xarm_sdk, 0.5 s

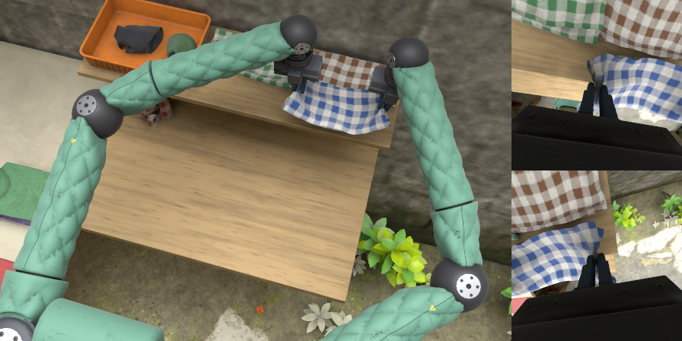R 874 -400 469, 4 6 -100, 1 -100 -6, 7. L 865 -181 470, 5 -7 -100, 0 -100 7, 11. Base. Camera -19 -317 1705, 45 13 -89, 28 -96 1
right.set_servo_cartesian([874.1, -400.0, 468.5, -176.3, -2.6, 0.1])
right.set_gripper_position(57)
left.set_servo_cartesian([864.8, -180.7, 469.5, 176.0, -2.6, 0.3])
left.set_gripper_position(82)
base.move(0.0, 0.0, 0.0)

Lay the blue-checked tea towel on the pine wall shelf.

right.set_servo_cartesian([902.9, -402.8, 458.4, -176.4, -2.8, 0.1])
right.set_gripper_position(41)
left.set_servo_cartesian([893.3, -183.4, 459.6, 176.0, -2.9, 0.3])
left.set_gripper_position(44)
base.move(0.1, 0.0, 0.0)
